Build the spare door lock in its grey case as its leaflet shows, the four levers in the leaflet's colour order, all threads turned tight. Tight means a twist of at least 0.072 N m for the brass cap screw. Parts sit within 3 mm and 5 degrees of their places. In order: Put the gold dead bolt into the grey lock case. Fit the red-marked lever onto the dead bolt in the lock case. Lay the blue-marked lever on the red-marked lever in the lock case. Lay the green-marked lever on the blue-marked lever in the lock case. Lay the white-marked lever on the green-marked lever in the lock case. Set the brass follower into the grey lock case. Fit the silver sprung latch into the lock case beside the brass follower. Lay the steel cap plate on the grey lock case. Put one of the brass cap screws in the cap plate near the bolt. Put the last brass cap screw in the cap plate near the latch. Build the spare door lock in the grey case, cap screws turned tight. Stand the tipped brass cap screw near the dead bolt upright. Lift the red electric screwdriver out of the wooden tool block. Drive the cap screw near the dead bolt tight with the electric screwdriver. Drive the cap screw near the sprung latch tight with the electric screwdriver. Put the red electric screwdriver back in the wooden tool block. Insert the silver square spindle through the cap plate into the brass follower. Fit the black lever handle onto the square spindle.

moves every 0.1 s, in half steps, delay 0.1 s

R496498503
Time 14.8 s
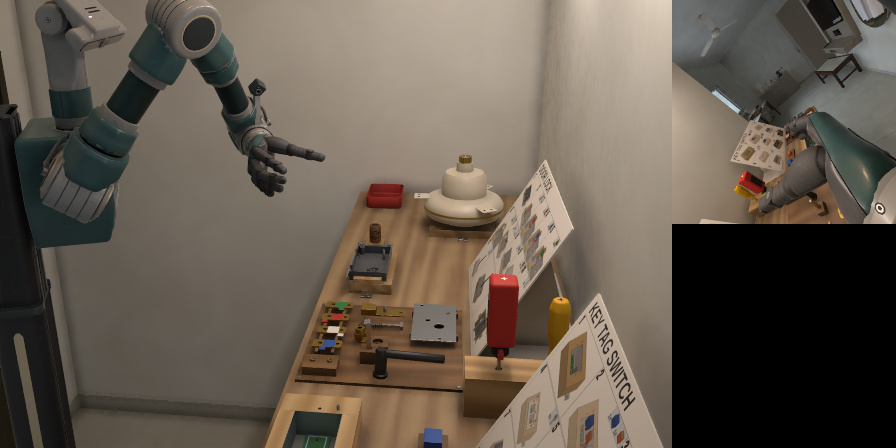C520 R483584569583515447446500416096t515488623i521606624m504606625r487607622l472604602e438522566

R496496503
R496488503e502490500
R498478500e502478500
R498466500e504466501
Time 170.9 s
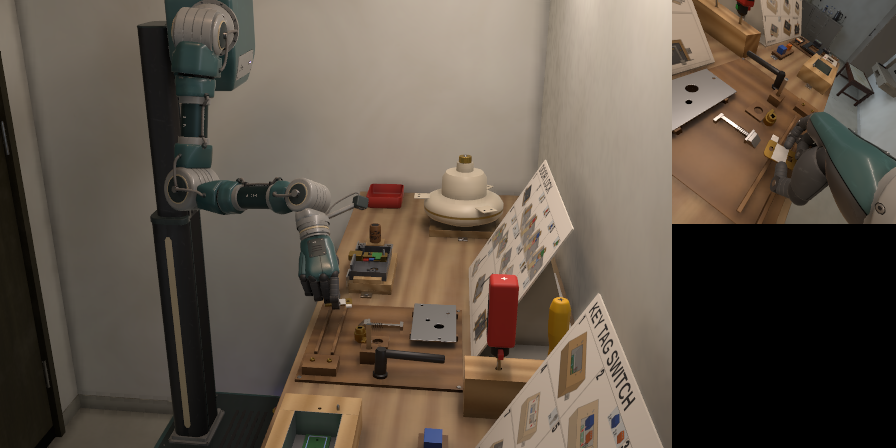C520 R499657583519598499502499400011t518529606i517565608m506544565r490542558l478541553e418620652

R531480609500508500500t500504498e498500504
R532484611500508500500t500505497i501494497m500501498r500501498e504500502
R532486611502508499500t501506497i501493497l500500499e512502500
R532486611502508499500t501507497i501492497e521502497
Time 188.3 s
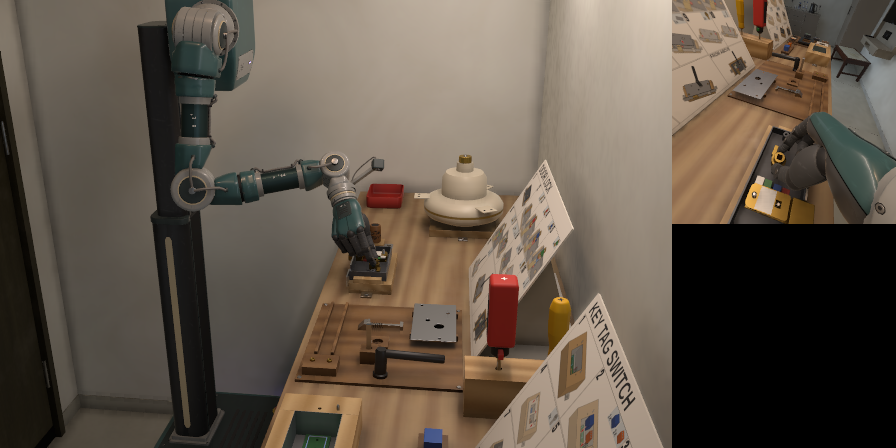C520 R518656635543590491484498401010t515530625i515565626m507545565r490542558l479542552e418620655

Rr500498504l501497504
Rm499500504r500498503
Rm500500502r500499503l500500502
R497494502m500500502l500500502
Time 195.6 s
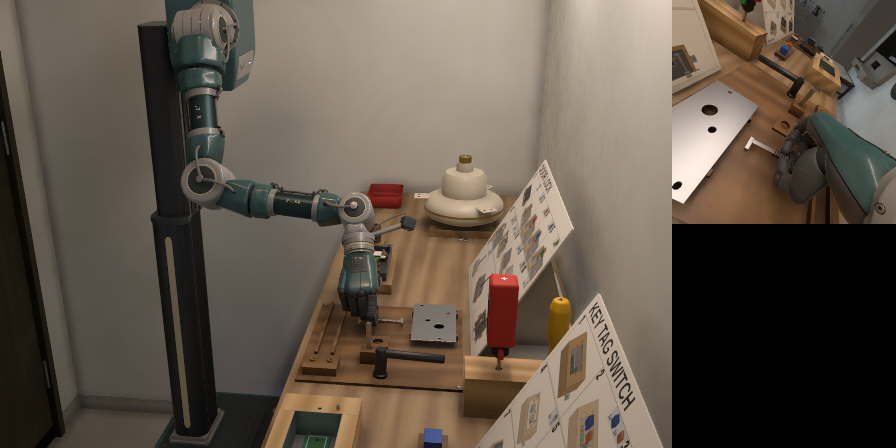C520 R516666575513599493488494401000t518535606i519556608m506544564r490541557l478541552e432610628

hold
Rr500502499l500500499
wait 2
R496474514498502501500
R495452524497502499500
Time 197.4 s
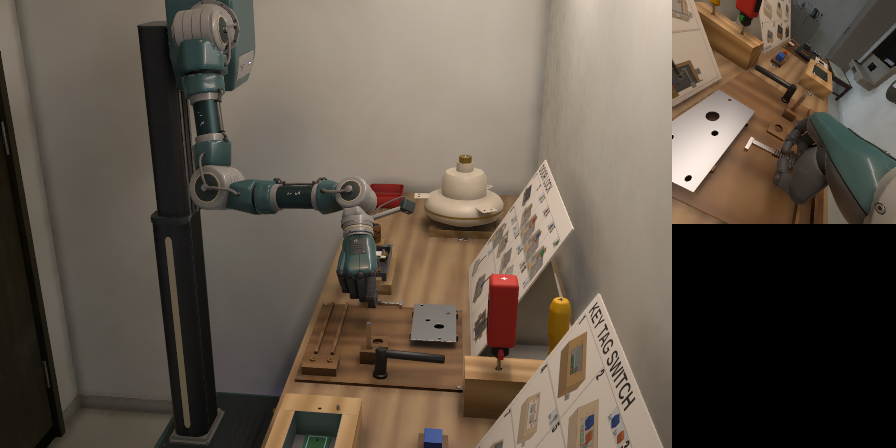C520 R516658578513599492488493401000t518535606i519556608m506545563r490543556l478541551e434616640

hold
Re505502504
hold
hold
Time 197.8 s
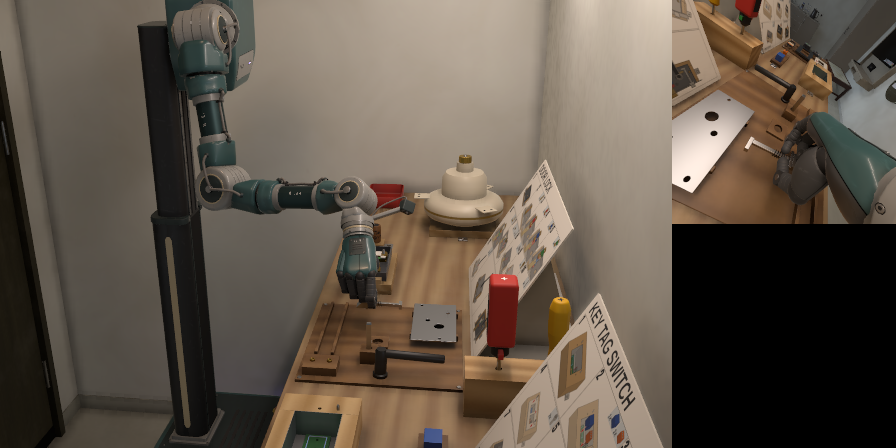C520 R516658578513599492488493401000t518535606i519556608m506545563r490543556l478541551e436617645

hold
R493482543496502500500
R484468585493502500500e471514542
R482466617490502499500e456514537
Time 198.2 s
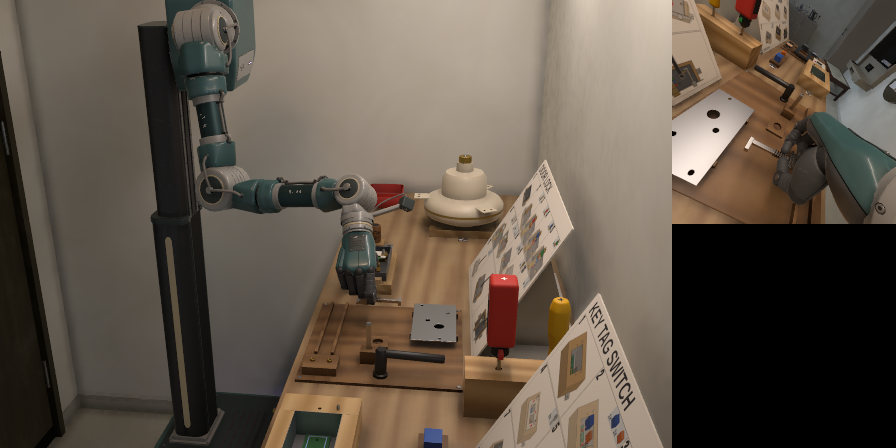C520 R515657583513599490487491401000t518535606i519556608m506545563r490543556l478541551e436618647

R482474621490502499500e454508517
R483484623490502499500e459504510
R484488620490502499500e466502506
R484496616490502499500e476504518
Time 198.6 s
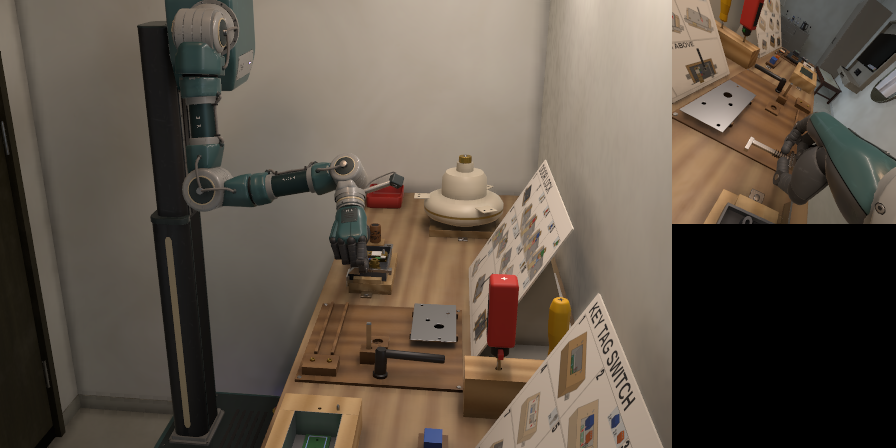C520 R512652607514597482486484402000t518535606i519556608m506545563r490543556l478541551e427620653

R486504605493502500500e484506532
R489516580496500500500
R492524551497500499500
R495520524
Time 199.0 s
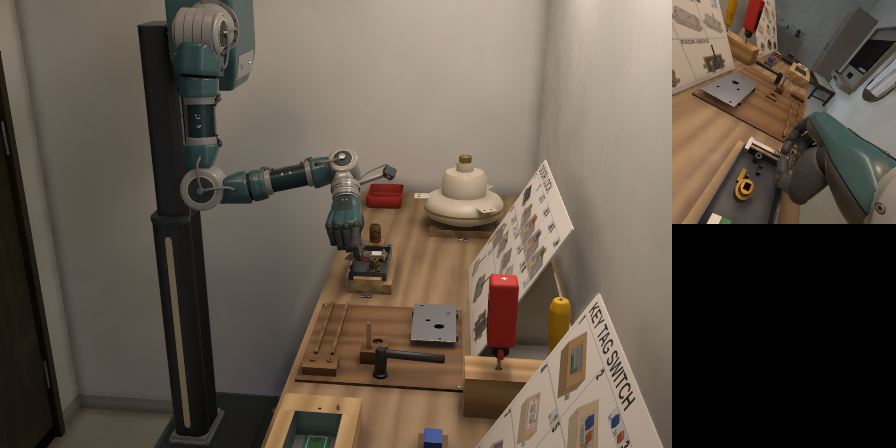C520 R509653625514596477485479403000t518535606i519556608m506545563r490543556l478541551e423621658

hold
hold
hold
R498504501e498498489
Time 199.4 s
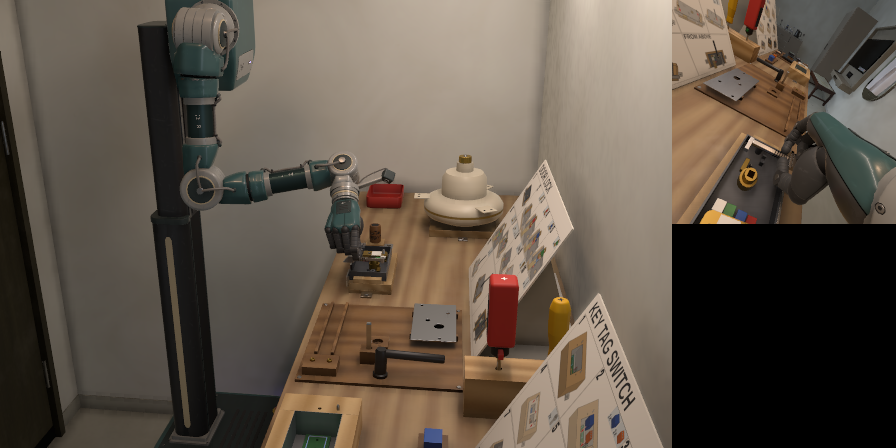C520 R509655626514596477485479403000t518535606i519556608m506545563r490543556l478541551e422621660

R498510501497498499500e496498481
R498510501e496496477
R498506501e498498480
R499502503e499498487
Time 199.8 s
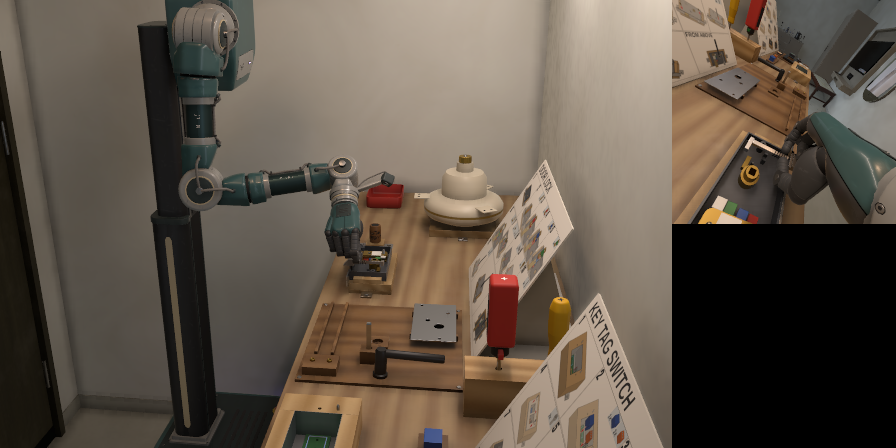C520 R509657626515596476486478404000t518535606i519556608m506545563r490543556l478541551e422621658

hold
hold
hold
R497500502499500498500
R497502502
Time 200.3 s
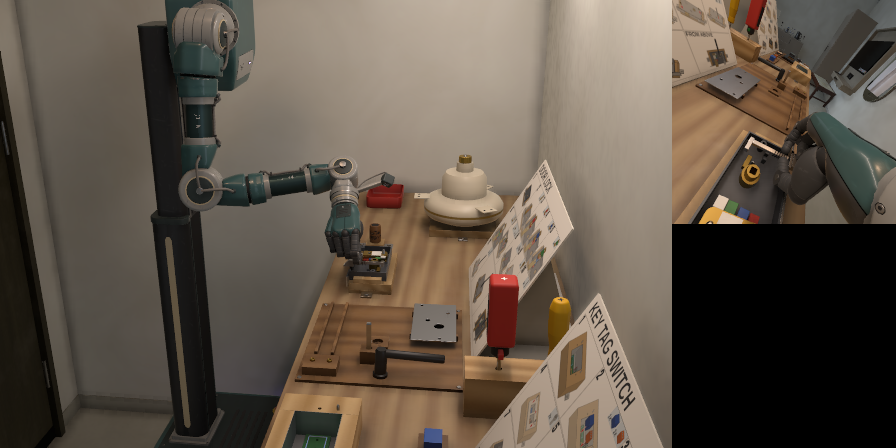C520 R509658626515596476486478404000t518535606i519556608m506545563r490543556l478541551e422621656

R497502502
R499502503t502505498
R499502503500504500500
R499500503502508499500
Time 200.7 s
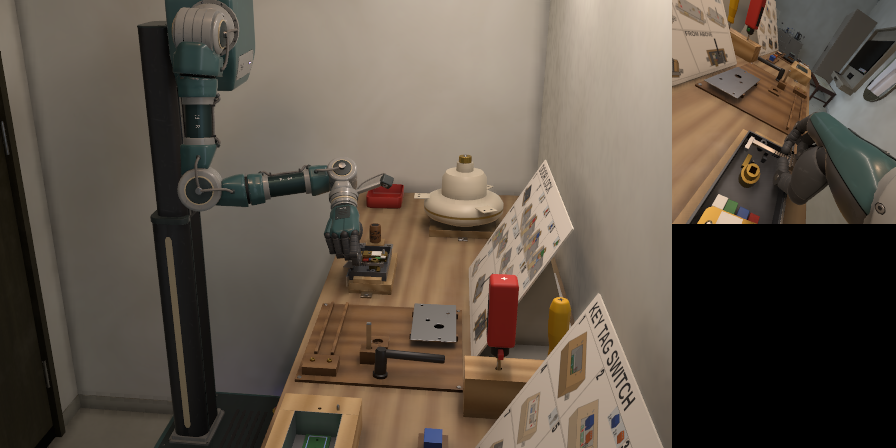C520 R509658626515596475485478404000t518535606i519556608m506545563r490543556l478541551e421621656

R499500503508508498500
R499502503512502497500
R498502501512498500500
R497504502506496503500
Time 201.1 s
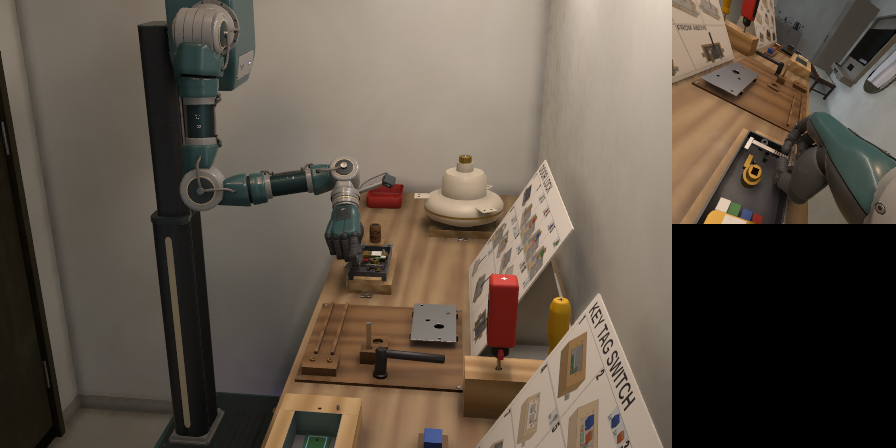C520 R509659626515597481482484403000t519536606i519556608m506545563r490543556l478541551e423621657

R497502502504498502500
hold
hold
R499502503497496502500
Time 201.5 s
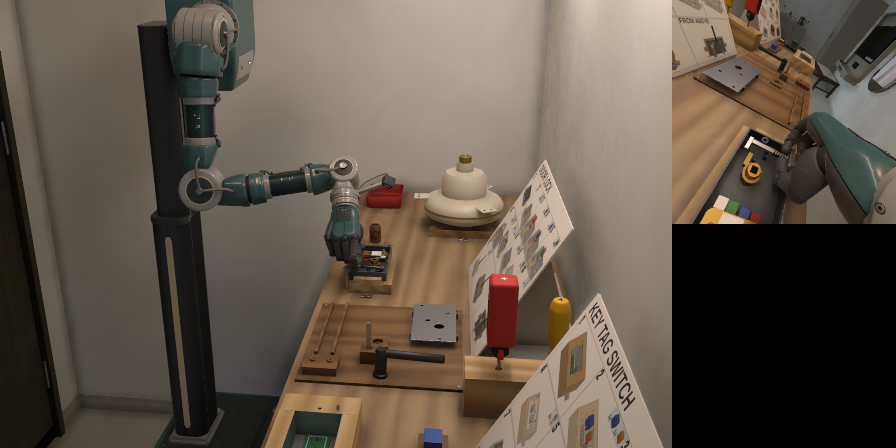C520 R509660626514598483483486402000t519536606i519556608m506545563r490543556l478541551e422621657

R499504503495494503500
R499504503493494504500
R499502503496498505500
hold
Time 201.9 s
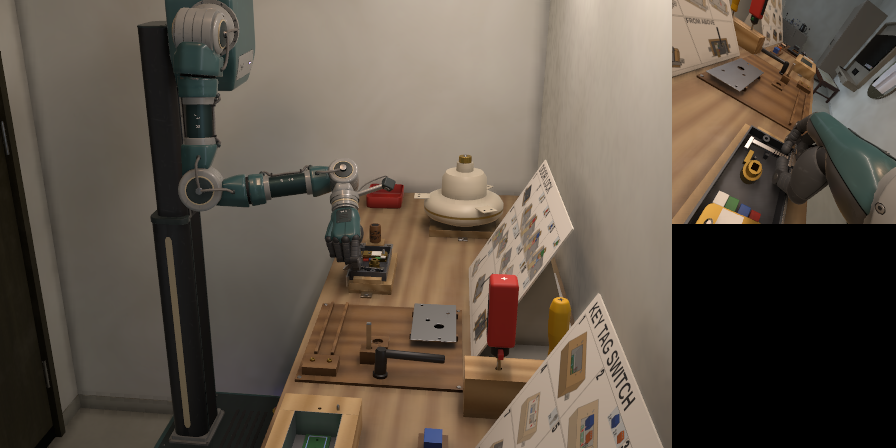C520 R509661626513597481487482402000t519536606i519556608m506545563r490543556l478541551e422621656

R499500503498500501500
hold
hold
hold
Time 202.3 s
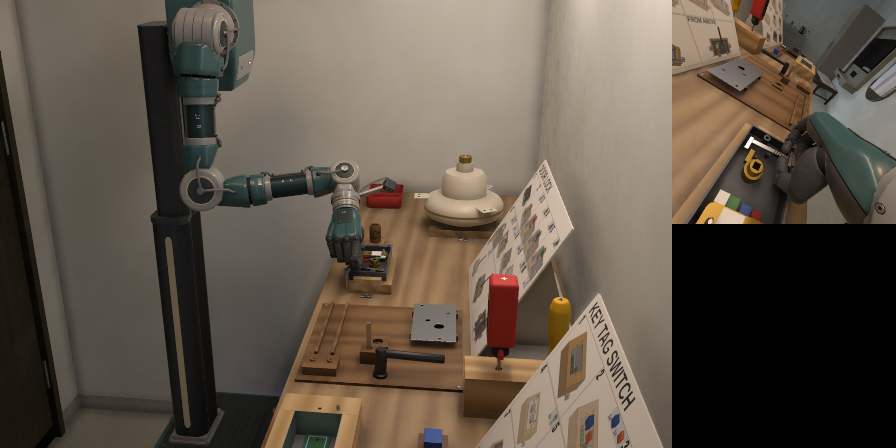C520 R509661626511597480487481403000t519536606i519556608m506545563r490543556l478541551e423621656

Rt500502499i500497498
Rt500501500i500499500
Rt500499500i500501500
Rt500498500i500502500
Rt500497501i500503500
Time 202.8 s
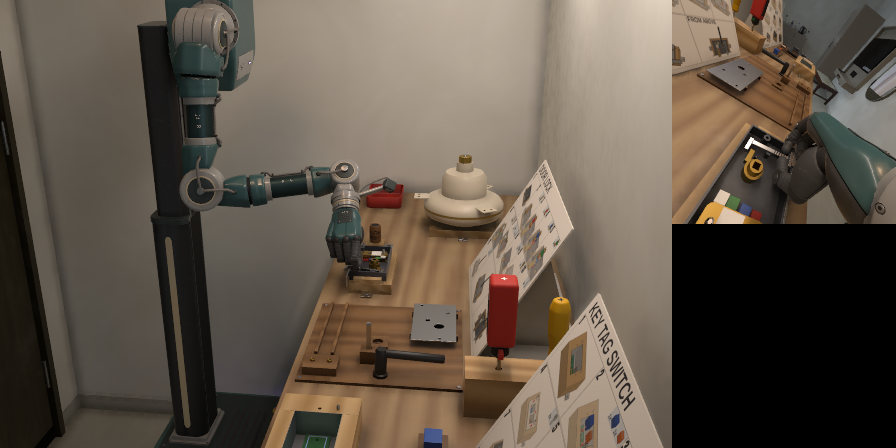C520 R509661626511597480487481403000t519535607i519556609m506545563r490543556l478541551e423621656

Rt500496500i500506500m500499503r500499502l500499501
Rt499498500i499505500m500500506r500497503l501497503
Rm500500506r500498506l501498505
Rm500500506r500499504
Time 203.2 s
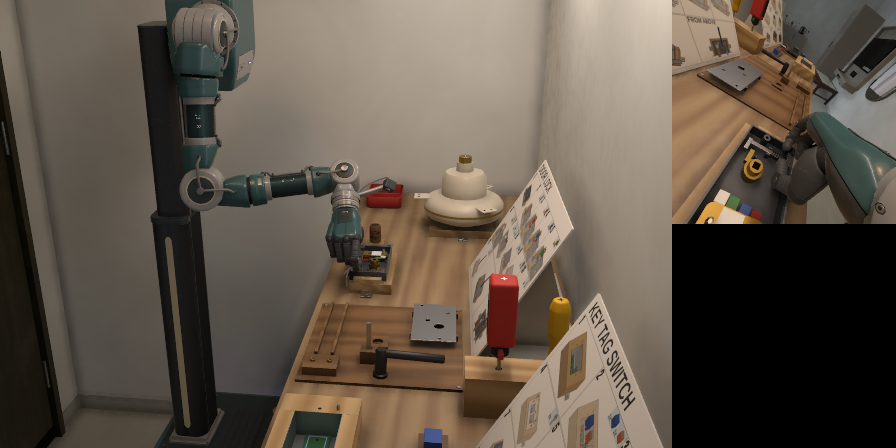C520 R509661626511597480487481403006t519532607i519562608m506544566r490542557l478540552e423621656

Rm500499505r500500503
Rm500499504r500500502l500500502
Rm500500502r500500502
R499484503r500500502l500500502
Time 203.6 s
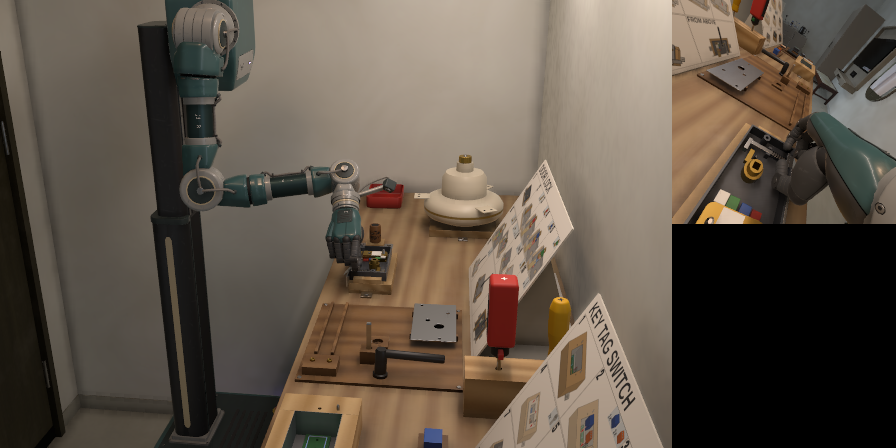C520 R509661626511597480487481403006t518532607i518563608m506543572r490541562l479539556e423621656

R499456503r500500502
R498448501m500500501r500500502l501500502
R498468501r500500502
hold
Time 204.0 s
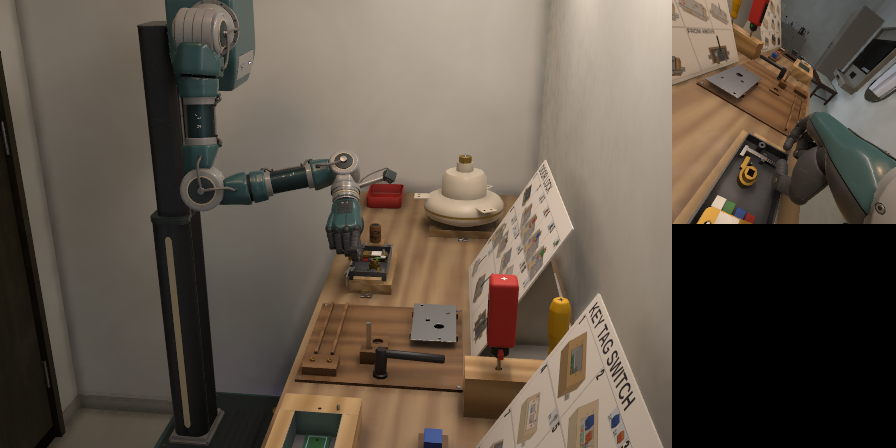C520 R509654626512597480487481403006t518532607i518563608m506544573r490541564l478539558e423621656

Rl500500501
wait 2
Rt500497504i499504505m499500504
Rt500486514i498517515m499504522
Rt500472518i502532517m498525543
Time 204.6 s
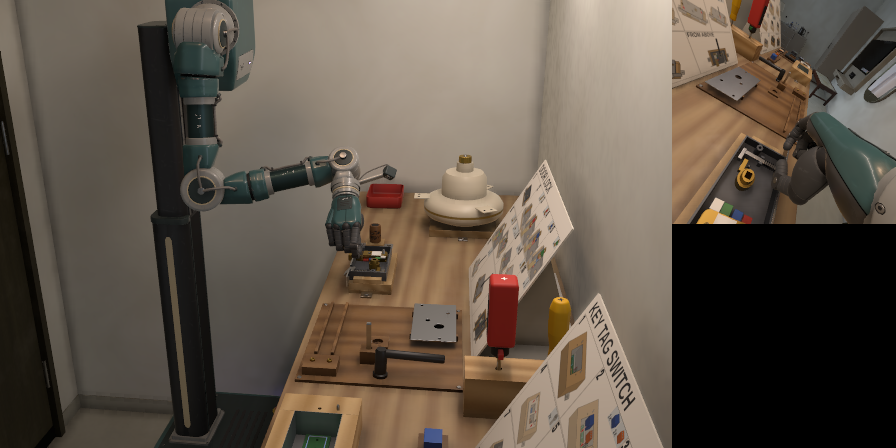C520 R509653626512597480487481403007t518531607i518564609m506543574r490541566l479539560e423621656

Rt499462512i503536509m498548545
Rt500473504i507525501m499558529
Rt498483499m502534510
Rt498492499i504504500m502521501
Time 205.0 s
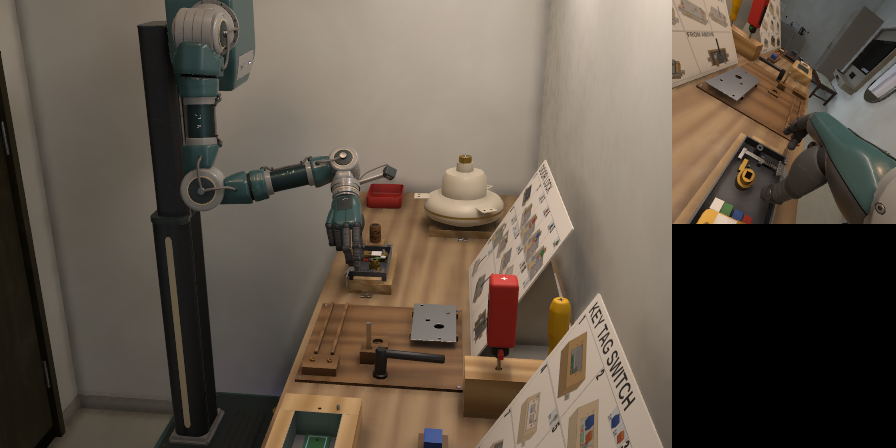C520 R509653626511597480487481403083t517496625i520602625m504585624r490541566l479539560e423621656

hold
hold
hold
hold
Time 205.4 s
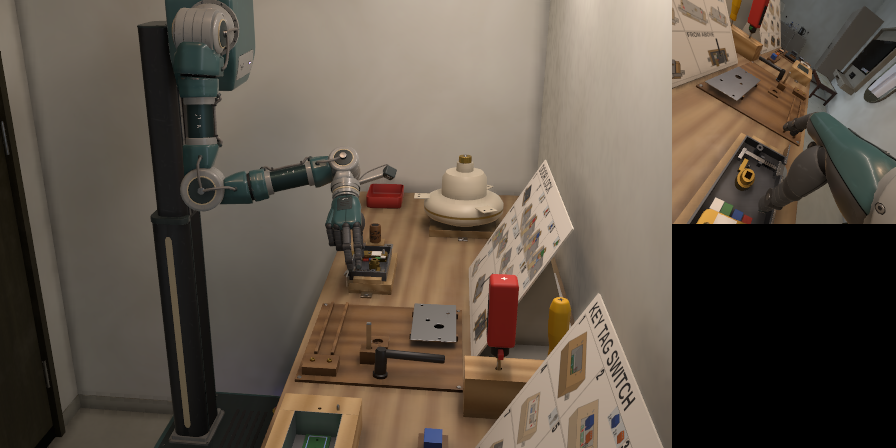C520 R509653626511597480487481403096t515488623i524604625m506606626r490541566l479539560e423621656

Ri500502499
hold
hold
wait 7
R503482494500492500500t500503501i500501500m501497500e500496479
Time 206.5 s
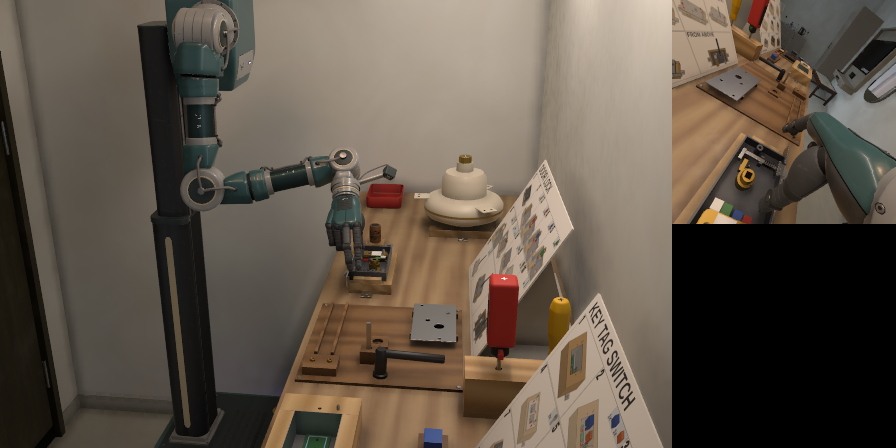C520 R509653626511597480487481403096t515488623i523602626m506606626r490541566l479539560e423621656

R510468485498484501500m501496500e498492464
R516468472499472503500t500503501
R522478466499466503500
R526486462498462504500
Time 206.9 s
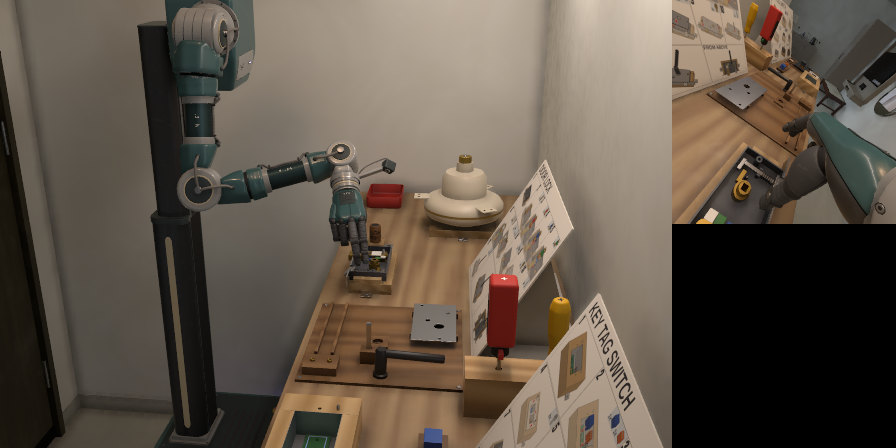C520 R512649622513597481501481402096t515491624i523602625m507602625r490541566l479539560e423620650

R528492461496460505500
R529498458496460505500
R528500456497462502500
R528500456497462502500
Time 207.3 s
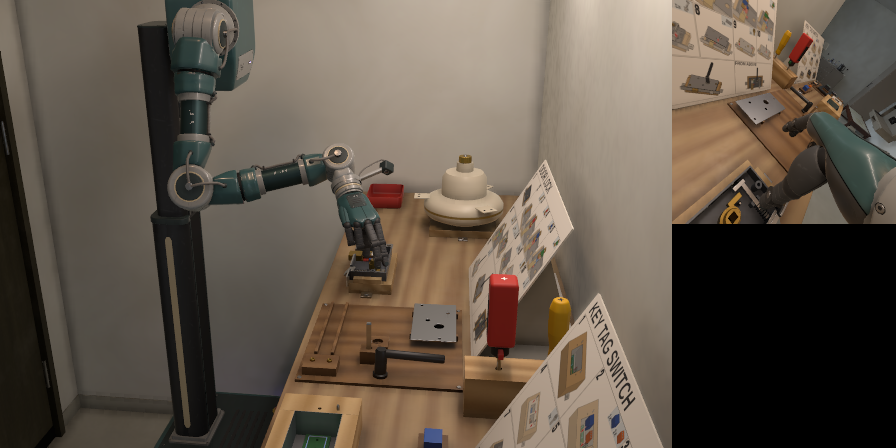C520 R518647614515597483528479406096t515491624i523602625m507602626r490541566l479539560e420616639

R531502457496460505500e493464435
R531502457496460505500e497462435
R531502457496462505500e498460437
R529502458498462504500
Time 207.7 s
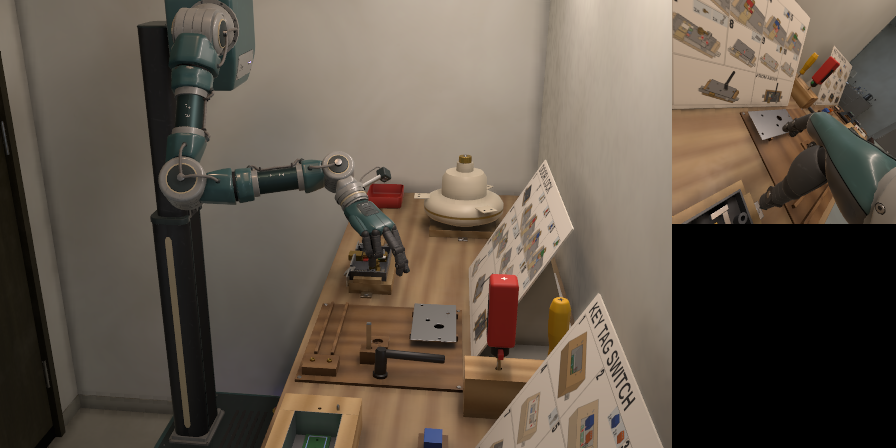C520 R524648604516598485553478418096t515491624i523602625m507602626r490541566l479539560e419609627

R529502458499462505500
R529504458501462509500
R527504459502462511500
R527504459503462510500
